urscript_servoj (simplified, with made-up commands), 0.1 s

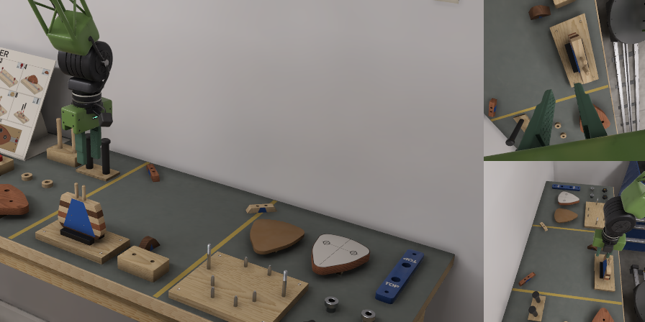R joints -12 27 122 1 31 -81, 676 139 189, 0 1 -100, -100 -3 0, 32. Torso joints 684. Base. Camera -346 -1028 883, 74 53 -41, 60 -80 4
servoj([-0.2158, 0.4668, 2.1272, 0.0259, 0.5456, -1.4076])
rq_move(178)
set_torso([0.684])
set_base([0.000, 0.000, 0.0000])

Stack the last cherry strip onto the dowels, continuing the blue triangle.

servoj([-0.2193, 0.5267, 2.0203, 0.0566, 0.5866, -1.3322])
